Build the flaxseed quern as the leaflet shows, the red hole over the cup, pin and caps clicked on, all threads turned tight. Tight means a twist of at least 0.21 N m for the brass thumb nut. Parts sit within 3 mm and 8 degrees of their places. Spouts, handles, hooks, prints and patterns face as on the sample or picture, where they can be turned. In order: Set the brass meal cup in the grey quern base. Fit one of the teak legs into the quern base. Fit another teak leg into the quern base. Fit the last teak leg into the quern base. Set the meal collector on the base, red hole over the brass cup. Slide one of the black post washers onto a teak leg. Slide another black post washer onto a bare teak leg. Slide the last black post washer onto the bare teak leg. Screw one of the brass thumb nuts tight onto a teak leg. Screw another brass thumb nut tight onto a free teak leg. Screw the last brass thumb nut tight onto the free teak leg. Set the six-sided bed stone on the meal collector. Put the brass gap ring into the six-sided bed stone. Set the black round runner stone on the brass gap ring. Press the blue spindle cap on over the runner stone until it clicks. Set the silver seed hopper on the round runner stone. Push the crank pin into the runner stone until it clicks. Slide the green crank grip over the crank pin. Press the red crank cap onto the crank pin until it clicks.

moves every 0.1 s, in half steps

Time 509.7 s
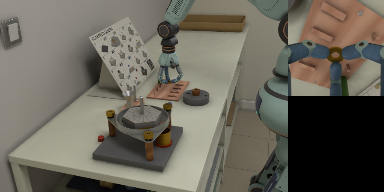C525 R521648607499600501406499534021t500481632i515509632m484509632e566516577

R481460402i496498498
R481460402t500503498m504499498
R481460400
R481460400t500502499
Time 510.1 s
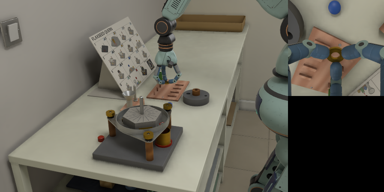C525 R517641588499600501406499534020t500481632i515509632m485509632e567508564

R480460404
R479460403
R480462404498498499500t500503499
R478460400
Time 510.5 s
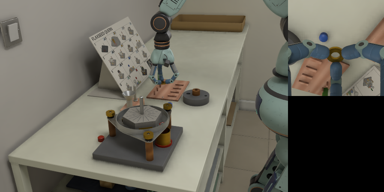C525 R512631564500600501406499534020t500481632i515509632m485509632e569502551

R479460403t500502499
R479462403
R477462402498500499500
R475462401i497499498m503499498
